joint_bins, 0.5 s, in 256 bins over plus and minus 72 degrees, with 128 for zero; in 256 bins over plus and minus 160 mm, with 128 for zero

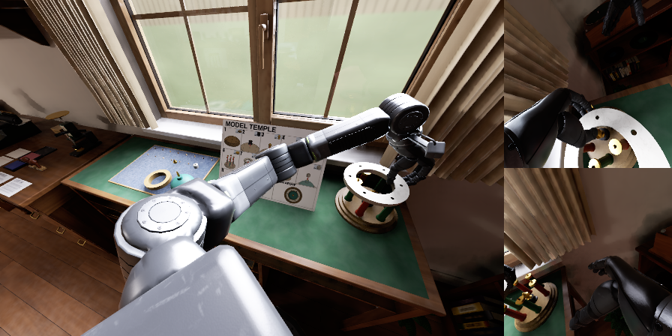R joints 70 50 -62 79 -78 41 -146, 629 -198 198, 1 80 -60, 100 -4 -4, 96, tips 15 -12 123, 21 106 124, 4 106 125, -13 107 122, -28 104 102. L joints 72 20 -45 77 58 -86 2, 604 94 196, -7 3 -100, -78 62 8, 25, tips 15 -26 124, 24 -67 125, 6 -67 124, -10 -43 56, -22 -42 51. Torso joints 267. Base. Head 54 41. Camera 75 67 582, 40 61 -68, 80 -59 -5

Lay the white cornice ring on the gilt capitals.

128 128 128 128 128 128 128 255 128 128 128 128 128 128 128 128 128 128 128 128 128 128 128 137 113 127 88 128 141 106 28 129 128 128 128 128 128 128 127 129 128 128 128 128 128 128 128 128 128 128 128 128
